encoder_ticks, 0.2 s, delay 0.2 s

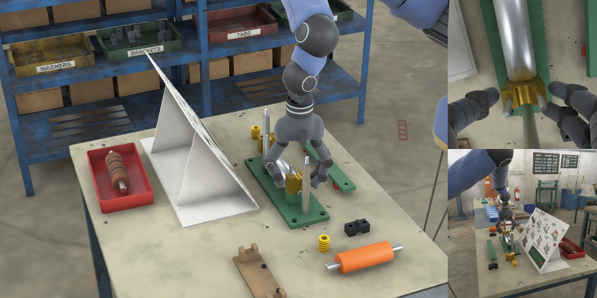R joints 127 28 -121 118 -65 23 19, 659 -97 90, 0 -1 -100, -93 38 0, 60, tips 0 -42 177, 15 43 179, -15 37 178. Torso joints 516. Base. Camera 1438 1013 1034, -39 -75 -54, -87 48 -3
3496,2363,677,3392,1308,2313,2264,60,0,-42,177,15,43,179,-15,37,178,516,0,0,2048

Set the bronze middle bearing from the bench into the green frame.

3498,2363,678,3391,1306,2316,2263,63,0,-44,177,15,42,178,-15,42,178,516,0,0,2048
